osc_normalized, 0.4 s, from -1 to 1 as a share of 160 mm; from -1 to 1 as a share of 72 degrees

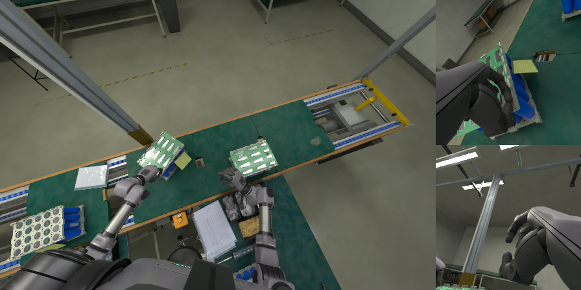R 335 34 1106, 18 95 -24, 37 16 92, 7, tips 16 31 108, 22 62 109, 5 43 74, -11 40 66, -27 38 59. L 284 387 958, 0 1 -100, -98 21 0, 0, tips 15 -38 108, 21 -52 109, 5 -45 63, -12 -43 56, -28 -40 51. Base. Camera 215 11 1829, 36 7 -93, 20 -98 0

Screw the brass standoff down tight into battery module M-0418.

[0.000, 0.000, 0.000, 0.000, 0.000, 0.000, 0.85, 0.000, 0.000, 0.000, 0.000, 0.000, 0.000, 0.000, 0.000, 0.000, 0.000, 0.000, 0.000, 0.000, 0.000, 0.000, 0.008, -0.016, 0.003, 0.001, 0.002, -0.602, 1.00, 0.000, 0.000, 0.000, -0.006, -0.007, 0.004, 0.000, 0.000, 0.000, 0.000, 0.000, 0.000, 0.000, 0.000, 0.000, 0.000, 0.000, 0.000]
